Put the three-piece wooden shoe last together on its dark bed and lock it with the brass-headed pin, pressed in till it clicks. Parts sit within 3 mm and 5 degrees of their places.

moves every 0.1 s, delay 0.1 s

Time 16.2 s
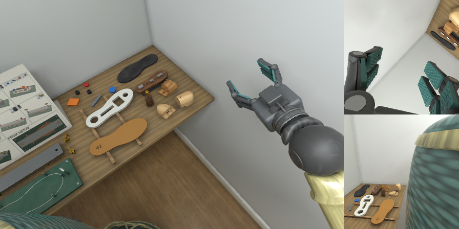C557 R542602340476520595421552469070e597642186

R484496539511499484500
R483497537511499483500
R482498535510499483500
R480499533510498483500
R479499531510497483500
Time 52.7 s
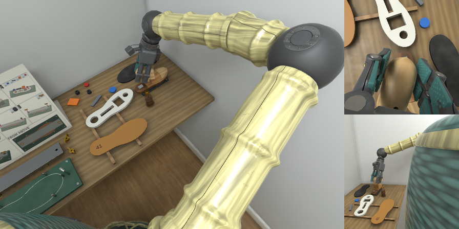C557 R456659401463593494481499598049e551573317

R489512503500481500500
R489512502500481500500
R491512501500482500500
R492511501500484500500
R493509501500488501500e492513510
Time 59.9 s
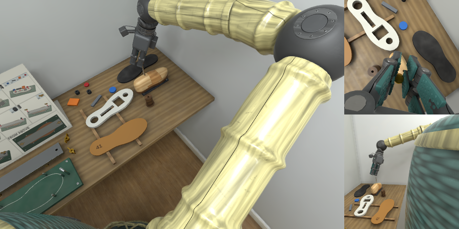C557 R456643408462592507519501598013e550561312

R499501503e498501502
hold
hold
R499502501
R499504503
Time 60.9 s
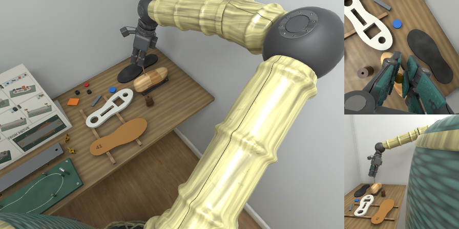C557 R456647410462592508519500598013e549562314

R500505500
R499504500
hold
hold
hold
R500507500
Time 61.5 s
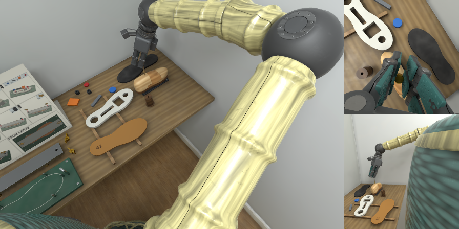C557 R456648410462592508519500598013e549563314

R500514500
R499516500
R500514500500500500518
R500508499
R499504499
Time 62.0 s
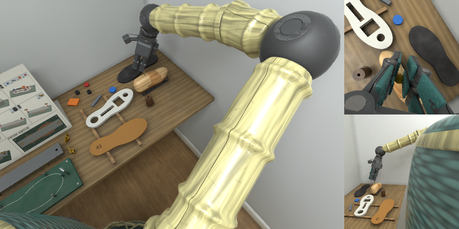C557 R456655410462592507519500598026e548565316

hold
R499498500
R500492500e502500499
R500486500500500499500e501496497
R500483500499500497500
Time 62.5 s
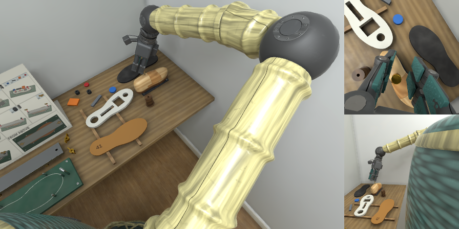C557 R456653410462592508519500598032e549564315

R500482500499500493468
R499489500498500489500
R498498500497500486500
R499503500497500485500
R499504500497500485500
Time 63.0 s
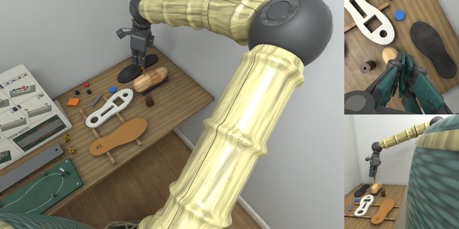C557 R456648410479598504520500598000e536554318

R499502500497500485500
R499502500498500486500e469488510
R499506499499499491500
R500509499
R500511499
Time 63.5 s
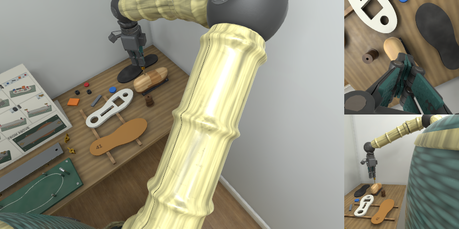C557 R455650410500600500519500598000e524549322

R500513500
R499516500
R500517500
R500523499
R500528499499500501500
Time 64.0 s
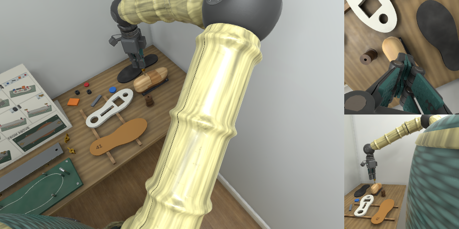C557 R455653410501600501519499598000e523550323

R500527499e503514507
R500523498e503513506
R500519498e502510505
R500518498
R500515498
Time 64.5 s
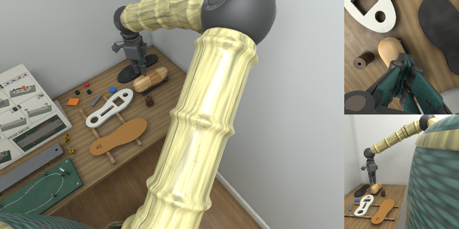C557 R455661410501600501519499598000e523554325

hold
hold
R500508498
R500498498500501501500
R500480498503501501500
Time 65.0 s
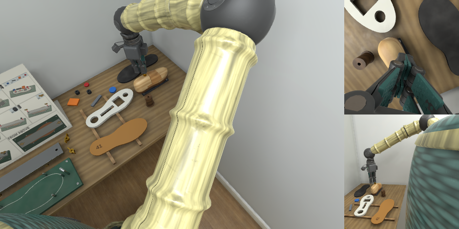C557 R455661410501600500520500598000e523553324

R499460497507500501540e510478481
R500450492512500502540
R501455486516500502540
R503464478518500502540
R502473472517500502540e516465456
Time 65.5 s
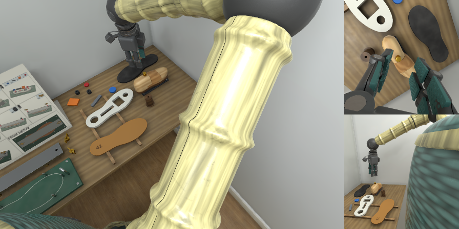C557 R456639404498597524520477595054e530536307

R502484474513500501540e511475467
R501494482508500501534
R501500492
hold
hold
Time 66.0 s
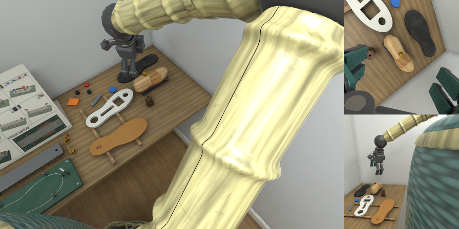C557 R457634396496593537521464591112e534528297

hold
hold
hold
hold
hold
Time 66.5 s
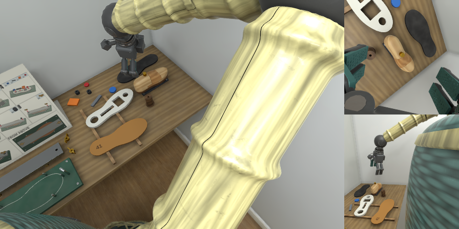C557 R457635396496593537521464591112e534528297

hold
hold
hold
hold
hold
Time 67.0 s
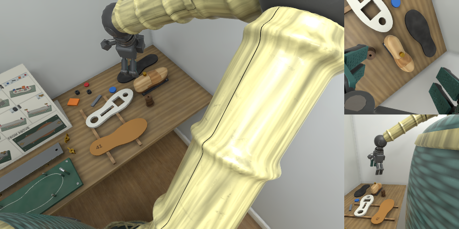C557 R457635396496593537521464591112e534528297

done
